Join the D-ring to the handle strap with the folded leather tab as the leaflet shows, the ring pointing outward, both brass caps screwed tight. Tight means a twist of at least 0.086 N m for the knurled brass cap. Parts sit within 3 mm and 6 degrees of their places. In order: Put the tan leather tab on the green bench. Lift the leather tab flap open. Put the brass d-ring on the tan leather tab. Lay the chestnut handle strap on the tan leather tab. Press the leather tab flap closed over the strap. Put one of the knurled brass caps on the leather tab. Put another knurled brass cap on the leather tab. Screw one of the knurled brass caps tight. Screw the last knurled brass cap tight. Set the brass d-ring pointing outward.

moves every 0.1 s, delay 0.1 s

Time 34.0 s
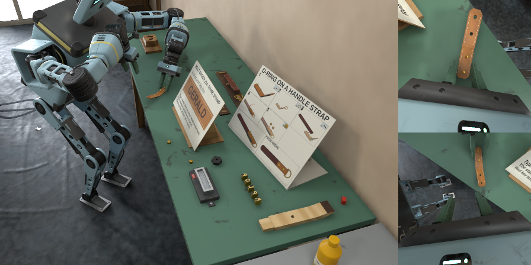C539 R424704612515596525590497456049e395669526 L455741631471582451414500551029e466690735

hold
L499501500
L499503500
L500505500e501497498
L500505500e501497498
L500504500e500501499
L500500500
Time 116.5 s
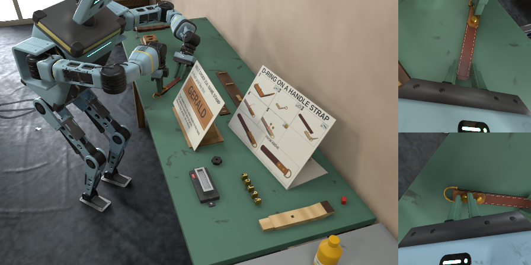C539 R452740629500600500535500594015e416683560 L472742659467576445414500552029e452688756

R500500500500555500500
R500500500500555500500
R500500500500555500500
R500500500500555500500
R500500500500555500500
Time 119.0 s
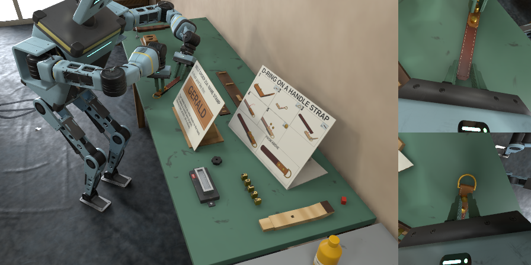C539 R452740628500600500401500510015e416686560 L472742659467577445415500552029e452688756

hold
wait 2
R500500500500500500510
R500500500500500500507
R500500500500498500500
R500500500500481500500
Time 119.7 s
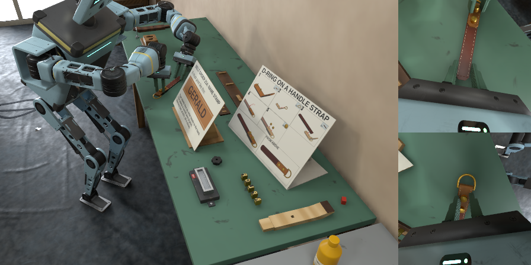C539 R452740628500600500401500511022e416686560 L472742659467576445414500551029e452688756

R500500501500460500500
R500500501500448500500
R501500500500445500500
R501500500500445500500
R500500500500445501500
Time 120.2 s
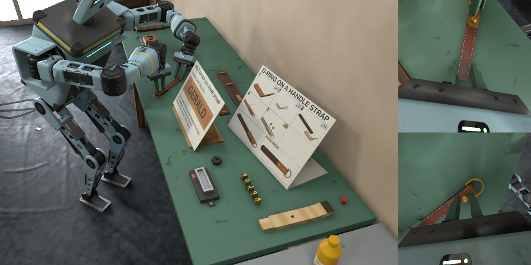C539 R452740629500600500430500429022e416686560 L472742659467576445414500551029e452688756

R500500500500445501500
R500500500500445500500
R500501500501445500500
R500501500501445500500
R500500500500445500500
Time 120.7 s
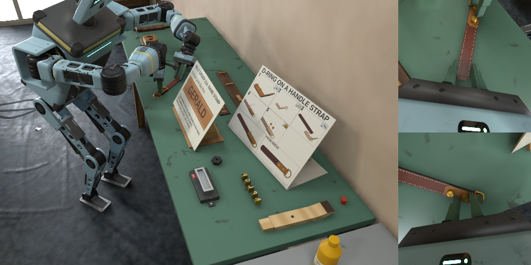C539 R452740629499600500513500401022e416685560 L472742659467576445414500551029e452688756

R500500500500445500500
R500500500500445500500
R500500499500445500500
R500500500500444500500
R500500500500444500500
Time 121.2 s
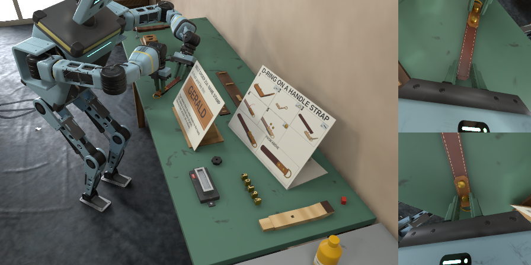C539 R452740629500600500591500459022e416685560 L472742659467576445414500551029e452688756

R500500500500445500500
R500500500500446501500
R500500500500445501500
R500499500500445500500
R500499500500445500500
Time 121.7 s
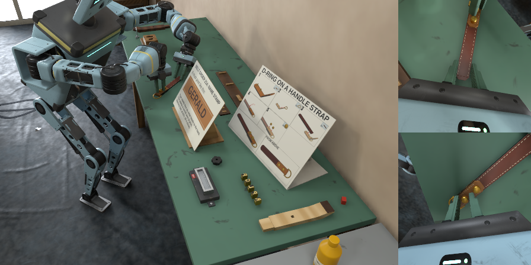C539 R452740629500600500582500557022e416684560 L472742659467576445414500551029e452688756

R500500500500446500500
R500501500500454501500
R500500500500465501500
R500500500500480500500
hold
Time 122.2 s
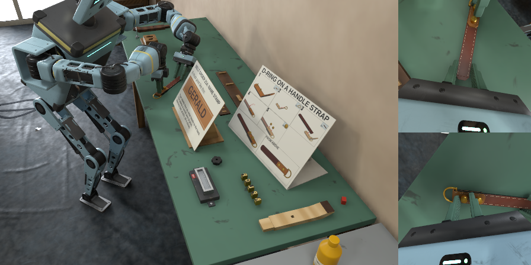C539 R452740629499600500515500599022e416684560 L472742659467576445414500551029e452688756

R500500500500499500500
R500500500500500500478
hold
hold
hold
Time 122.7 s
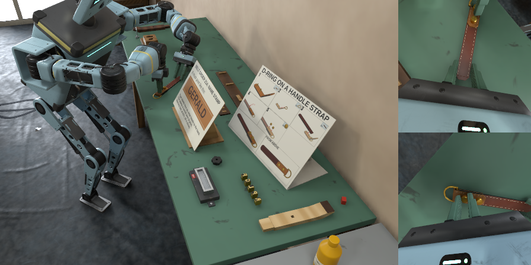C539 R452740628500600500512500599015e416684560 L472742659467576445414500551029e452688756

R500500501501502500500
R500500501501518500500
R500500501500540500500
R500500500500552500500e500497500
R500500500500554500500
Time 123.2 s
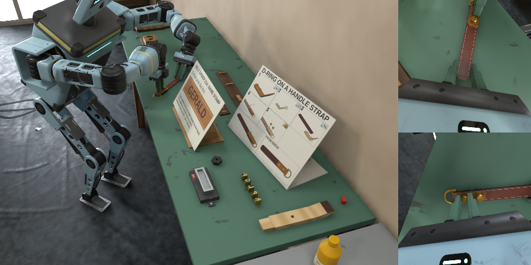C539 R452740629500600500549500587015e416684560 L472742659467576445414500552029e452688756

R500500500500555500500
R500500500500555500500
R500500500500555500500
R500500500500555500500
R500500500500555500500
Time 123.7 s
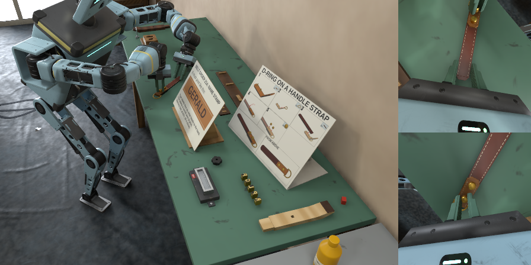C539 R452740629499600500600501505015e416684560 L472742659467576445414500552029e452688756

R500500500500555500500
R500500500500555500500
R500500500500556500500
R499500500500556500500
R499500500500554500500
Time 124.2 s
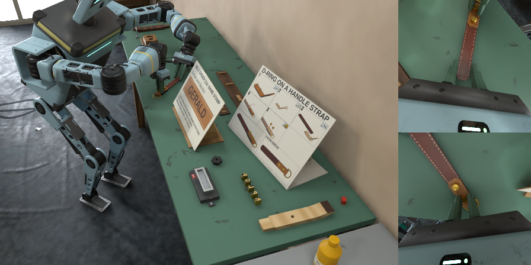C539 R452740629500600500556501417015e416685560 L472742659466576445414500552029e452688755

R499500500500555500500
R500500500500555500500
R500500500500555500500
R500500501500555500500
R500500501500555500500
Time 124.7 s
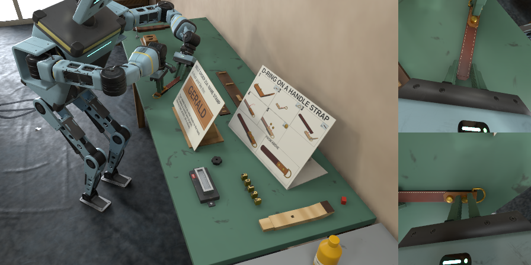C539 R452740628500600500459500409015e416686560 L472742659466576445415500552029e452688755

R500500501500555500500
R500501501500555500500
R500501501500554500500e501500502
R500501501500546500500
R500500501500534500500
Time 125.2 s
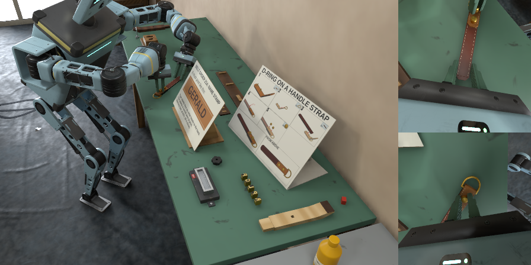C539 R452741628500600500400500492015e416687560 L472742659466577445415500552029e452688755

R500500501500519500500
R500500501500507500500
hold
hold
R500500501500500500510
R500500501500500500507
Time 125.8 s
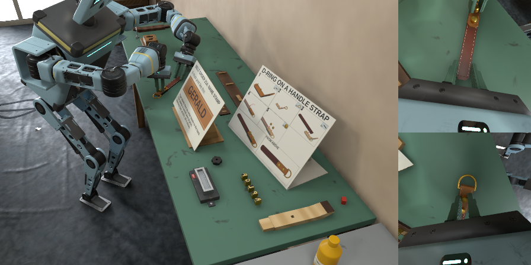C539 R452741628500600500400500510015e416687560 L472742659466576445415500552029e452688756

hold
hold
hold
hold
R500501500500491500500
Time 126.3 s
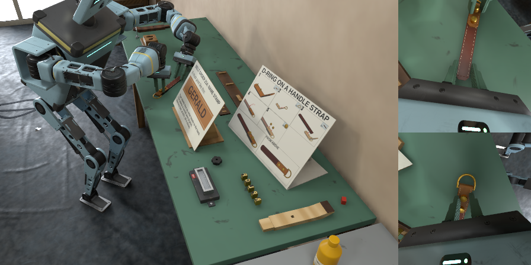C539 R452740629500600500401500510022e416687560 L472742659467576445414500551029e452688756

R500501500500470500500
R500500500500453501500
R500499499500447501500
R500500499500445500500
R500500500501445500500
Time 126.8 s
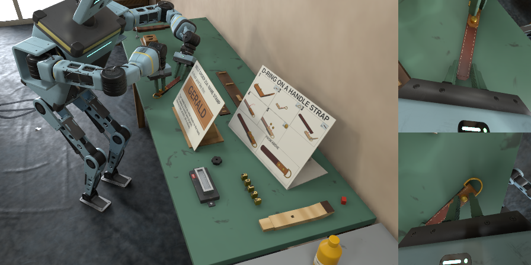C539 R452741629499600500417499444022e416686560 L472742659467576445414500551029e452688756

R500500500501445500500
R501500500500445500500
R500500500500444500500
R500500501500445500500
R500500500500445500500
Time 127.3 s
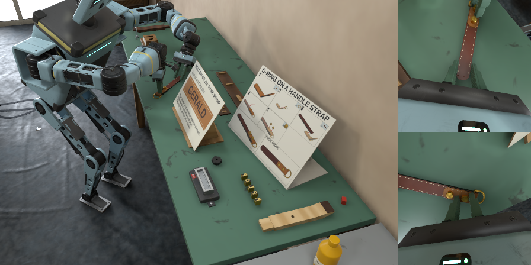C539 R452741629500600500514500401022e416685560 L472742659467576445414500551029e452688756

R500500500500445500500
R500500500500445500500
R500500500500445500500
R500500500500446500500
R500500500500445501500
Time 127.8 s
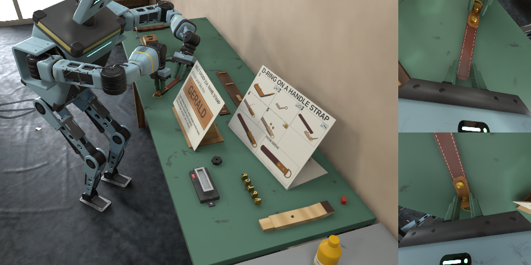C539 R452741629500600500587500450022e416685560 L472742659467576445414500551029e452688756

R500500499500444501500
R500500500501444500500
R500500500501446500500
R500500500500446500500
R500500500500445500500
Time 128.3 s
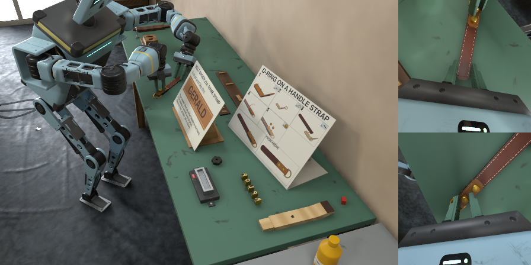C539 R452741629500600500588500548022e416684560 L472742659467576445414500551029e452688756

R500500500500445500500
R500500500500449500500
R500500500500460500500
R500500500500473500500
R500500500500487500500
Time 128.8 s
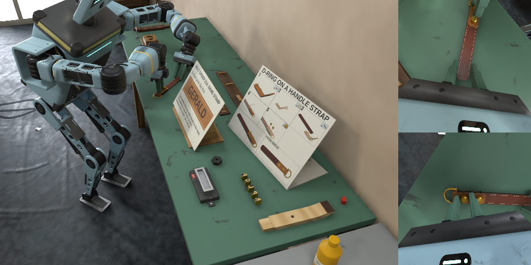C539 R452741629500600500520500598022e416684560 L472742659467576445414500551029e452688756

hold
hold
R500499500500500500478
hold
hold
hold
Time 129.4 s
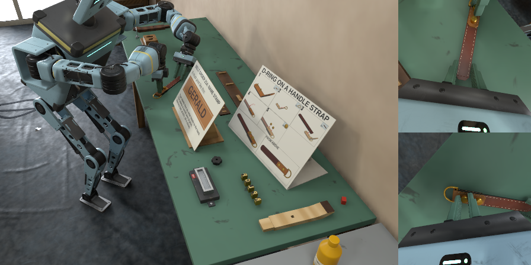C539 R452741628500600500513500599015e416684560 L472742659467576445414500551029e452688756

R500500501500508500500
R500500501500529500500
R500500501500547500500
R500500500500554500500e500498500
R500500500500555500500
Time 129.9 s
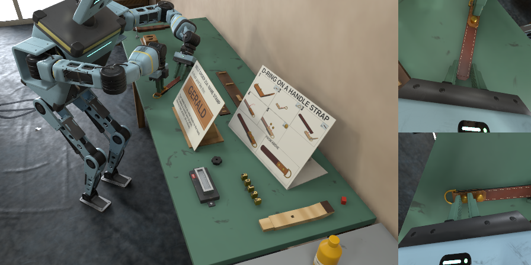C539 R452741629500600500549500587015e416684560 L472742659467576445414500552029e452688756

R500501500500555500500
R500501500500555500500
R500501500500555500500
R500501500500555500500
R500501500500555500500
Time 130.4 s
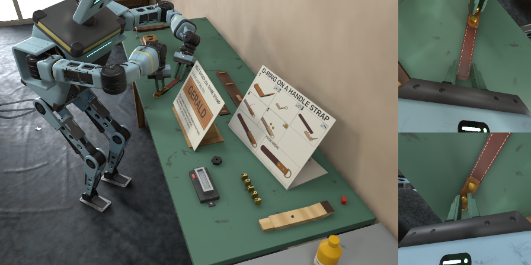C539 R452741629500600500600500494015e416684560 L472742659467577445414500552029e452688755

R499501500500555500500
R499501500500555500500
R499501500500554500500
R500501500500555500500
R500501500500555500500e499499498
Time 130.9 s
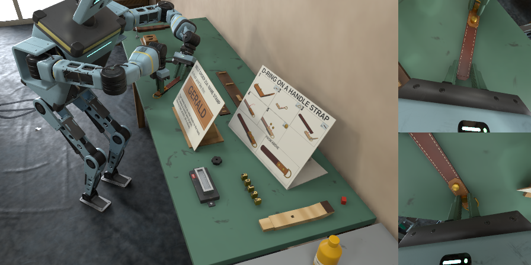C539 R452741629500600500548500412015e416685560 L472742659467577445415500552029e452688755

R500501500500555500500
R499501500500555500500
R499501501500555500500
R499501501500554500500
R500501501500554500500
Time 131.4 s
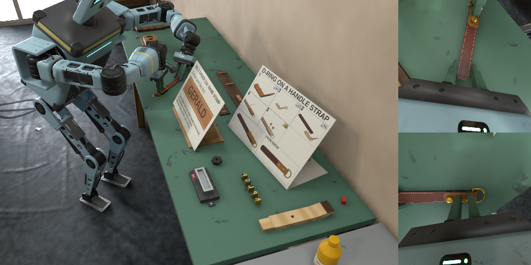C539 R452741628500600500458500409015e416685560 L472742659466577445415500552029e452688755

R500501501500555500500
R500501501500555500500
R500501501500551500500
R500501501500541500500
R500501501500527500500
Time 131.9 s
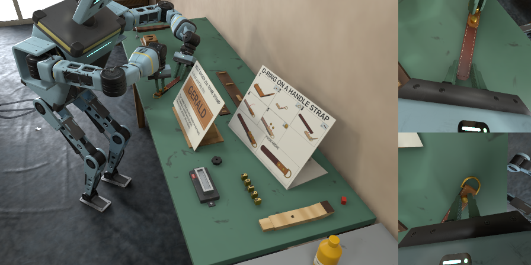C539 R452741628500600500400500492015e416687560 L472742659467577445415500552029e452688755

R500501501500513500500
hold
hold
R501501501500500500510
R501501501500500500507
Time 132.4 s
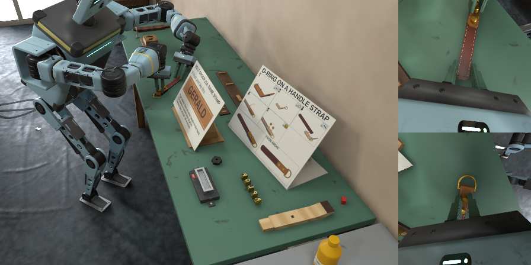C539 R452741628500600500401500510015e416687560 L472742659467577445415500552029e452688755

R500501501500498500500
R500500500500480500500
R500500500500459500500
R500500500501447500500
R500500500500444500500
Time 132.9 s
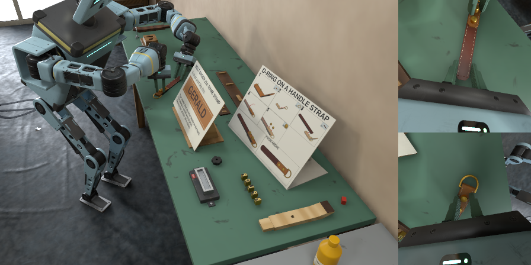C539 R452741629500600500402500481022e416687560 L472742659467577445414500551029e452688756

R501500499500444500500
R501500500500444500500
R500500500500444500500
R500500500500443500500
R500500500501444500500
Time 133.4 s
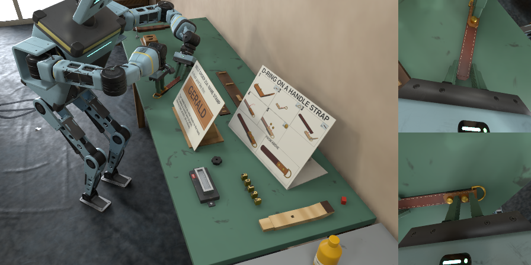C539 R452741629500600500466500406022e416686560 L472742659467576445414500551029e452688756

R500500500501444500500
R500500500500444500500
R501500500500443500500
R500500500500444500500
R500500500500444500500
